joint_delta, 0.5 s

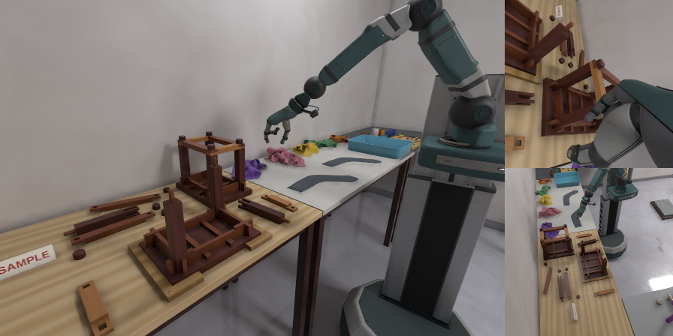R joints 67 29 104 4 -22, 306 -564 1056, -15 -22 -96, 65 -75 7, 26, tips 15 18 125, 15 75 125, 6 43 74. Torso joints 701. Base. Camera 1094 -69 1267, -75 -58 -33, -61 79 0

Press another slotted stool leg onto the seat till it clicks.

R425558579324362501t499500500i500500501m500500500 B500500500
